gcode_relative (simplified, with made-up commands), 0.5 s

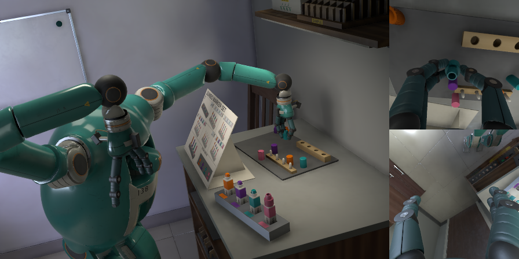R 307 -315 346, 0 0 -100, 0 100 0, 126, tips 0 -75 146, 12 74 147, -12 74 147. L 479 599 70, -1 1 -100, 74 -67 -1, 17, tips 0 17 145, 12 -17 146, -12 -17 146. Base. Camera 861 -1082 832, -40 84 -37, 92 37 -14

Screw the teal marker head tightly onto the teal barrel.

T2 G91 G1 X21.1 Y-102.8 Z25.7 A0.1 B0.3 C20.5 S2.3
